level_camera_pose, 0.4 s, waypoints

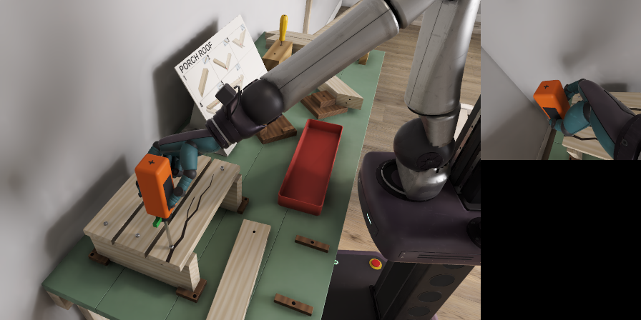R -136 445 402, -33 58 -75, -92 -2 39, 36, tips 18 19 124, 24 70 125, 7 70 125, -10 43 56, -22 41 51. Base. Camera 721, 0 67 74, 100 0 0
R466611351467558425408498539036t500500500i500500500m500500500r500500500l500500500 B500500500

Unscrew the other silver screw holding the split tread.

R468605359463558427410498544021t497532490i499484495m499486495
